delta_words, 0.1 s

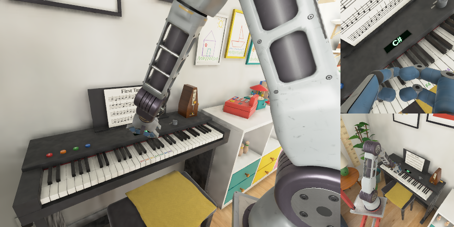R -98 351 591, -19 78 59, 97 26 -2, 0, tips 0 0 147, 18 12 109, -18 11 108, -18 -11 108. Base. Camera 1189, 2 40 92, 100 -6 0

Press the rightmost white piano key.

R right 48 away 28 tipaway 1 cw 5t500500500i500501500m500500500r500500500 B500500500
